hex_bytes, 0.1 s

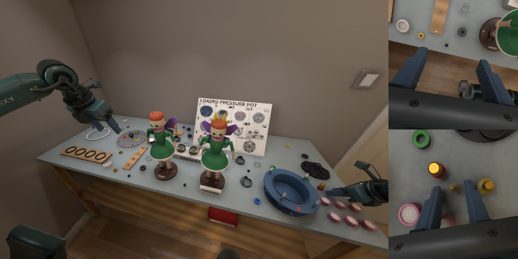R 582 513 314, -13 86 49, 96 0 26, 29. L -316 257 404, 8 95 31, 97 -1 -23, 67. Base. Camera 1286, 0 54 84, 100 0 0

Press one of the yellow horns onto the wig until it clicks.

800800800800800800BC880080080080080080063A800800800
